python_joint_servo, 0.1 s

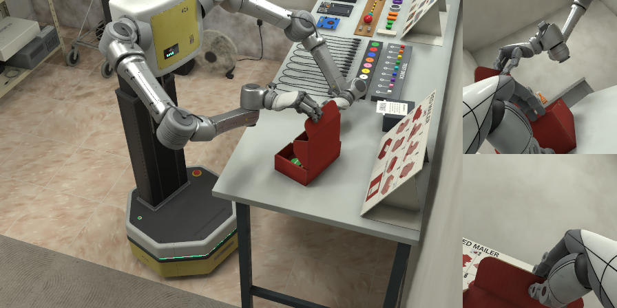R joints 66 29 -91 101 -31 -77 122, 680 84 1070, 76 32 -57, 60 -1 80, 0, tips 17 41 134, 25 57 136, 6 56 134, -11 54 132. L joints 41 50 -76 55 0 75 50, 599 232 878, 3 -76 -65, -3 65 -76, 52, tips 13 -17 134, 25 -85 135, 6 -85 135, -11 -85 132. Torso joints 789. Base. Camera 1483 -1186 2240, -51 54 -67, 75 66 -4
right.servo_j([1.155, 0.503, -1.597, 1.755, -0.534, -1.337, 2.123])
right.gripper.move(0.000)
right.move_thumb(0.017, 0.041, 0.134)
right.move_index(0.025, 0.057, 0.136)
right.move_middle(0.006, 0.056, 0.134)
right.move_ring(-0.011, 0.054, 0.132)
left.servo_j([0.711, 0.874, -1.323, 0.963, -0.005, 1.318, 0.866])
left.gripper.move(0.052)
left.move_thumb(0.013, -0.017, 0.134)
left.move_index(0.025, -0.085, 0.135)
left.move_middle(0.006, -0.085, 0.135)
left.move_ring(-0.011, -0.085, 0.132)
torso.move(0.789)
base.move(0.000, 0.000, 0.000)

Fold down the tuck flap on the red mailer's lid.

right.servo_j([1.130, 0.477, -1.636, 1.686, -0.680, -1.363, 2.174])
right.move_thumb(0.018, 0.057, 0.129)
right.move_index(0.022, 0.044, 0.131)
right.move_middle(0.006, 0.053, 0.133)
right.move_ring(-0.011, 0.051, 0.130)
left.servo_j([0.712, 0.870, -1.331, 0.952, -0.011, 1.312, 0.870])
left.gripper.move(0.037)
left.move_index(0.025, -0.085, 0.136)
left.move_middle(0.006, -0.067, 0.131)
